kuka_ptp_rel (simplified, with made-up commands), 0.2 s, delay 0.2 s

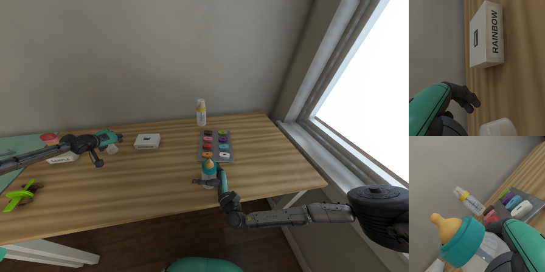R joints 59 32 -116 99 -58 -65 -147, 448 39 76, 44 90 -7, 90 -44 0, 96, tips 15 -13 123, 21 105 124, 4 106 126, -13 107 122, -27 103 103. L joints 62 71 -84 75 57 -13 -20, 580 529 63, 37 51 -78, -82 58 -1, 70, tips 15 -3 125, 23 -90 126, 6 -88 126, -10 -40 66, -21 -39 59. Torso joints 293. Base. Head 4 38. Camera 119 6 574, 74 5 -67, 7 -100 -1

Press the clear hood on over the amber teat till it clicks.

R: PTP_REL {A1 -0.02, A2 0.00, A3 -0.01, A4 0.14, A5 0.00, A6 -0.12, A7 -0.16}
L: PTP_REL {A1 0.30, A2 -1.69, A3 -1.31, A4 -3.55, A5 12.33, A6 1.20, A7 -11.82}
L: GRIP(60.2)
L: SET_thumb({thumb_x 0.0, thumb_y -0.3, thumb_z 0.0})
L: SET_index({index_x 0.0, index_y 2.4, index_z 0.0})
L: SET_middle({middle_x 0.0, middle_y 0.5, middle_z 0.8})
L: SET_ring({ring_x 0.1, ring_y 0.0, ring_z -0.7})
